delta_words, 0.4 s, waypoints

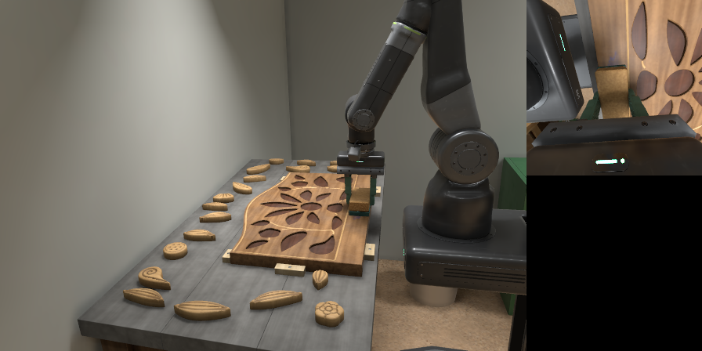R 219 407 976, 0 100 0, -96 0 29, 46. Base. Camera 1259, -2 32 95, 100 7 0

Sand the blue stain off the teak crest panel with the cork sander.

R left 15 down 5 near 54 tipaway 0 close 10 B500500500
